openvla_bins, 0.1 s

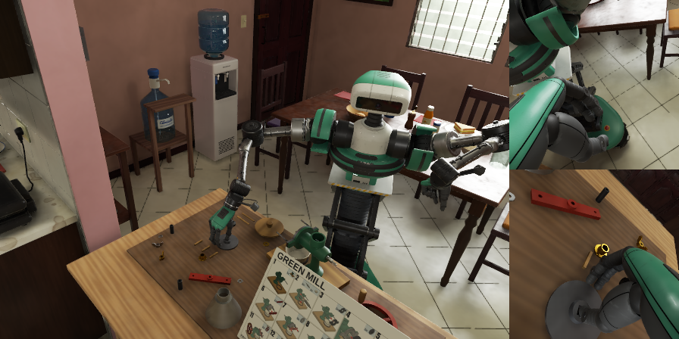R -126 279 1435, -4 85 53, -70 36 -62, 31, tips 15 24 125, 23 70 125, 6 69 126, -10 40 66, -21 39 60. L 643 118 1256, 25 86 45, -13 49 -86, 26, tips 15 -26 125, 24 -67 125, 6 -67 125, -10 -40 66, -21 -39 59. Base. Camera 1026, 4 -85 -52

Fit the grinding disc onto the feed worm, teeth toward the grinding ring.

127 127 130 128 128 128 86 128 128 128 128 128 128 128 128 128 128 128 128 128 128 128 128 128 128 128 128 128 70 128 128 128 128 128 128 128 128 128 128 128 128 128 128 128 128 128 128
